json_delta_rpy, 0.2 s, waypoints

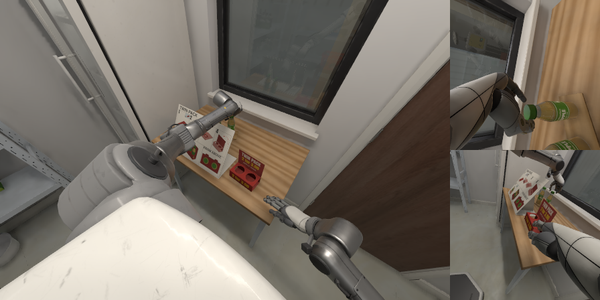R 392 47 138, -25 12 -96, 45 89 0, 40, tips 30 104 101, 29 155 104, 4 166 110, -19 156 106. L 754 633 189, 21 51 -83, -92 39 0, 27, tips 14 -21 134, 16 -81 135, 7 -47 80, -11 -43 71. Base. Head 45 48. Camera 112 58 798, 47 47 -74, 71 -71 0

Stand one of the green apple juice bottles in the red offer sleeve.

{"right": {"position": {"x": -0.3, "y": -0.1, "z": 0.0}, "thumb": {"thumb_x": 0.2, "thumb_y": -0.2, "thumb_z": 0.2}, "ring": {"ring_x": -0.8, "ring_y": 0.2, "ring_z": -0.3}}, "left": {"position": {"x": 2.8, "y": 6.9, "z": -12.7}, "rotation": {"roll": 0.1, "pitch": -0.1, "yaw": 0.0}, "grip": 0.27, "thumb": {"thumb_x": 0.2, "thumb_y": 0.9, "thumb_z": -0.1}, "index": {"index_x": 0.0, "index_y": -0.6, "index_z": -0.1}, "middle": {"middle_x": 0.0, "middle_y": 0.0, "middle_z": 0.9}, "ring": {"ring_x": 0.0, "ring_y": 0.7, "ring_z": 0.3}}, "base": {"forward": 0.0, "left": -0.2, "turn_left": 0.0}}
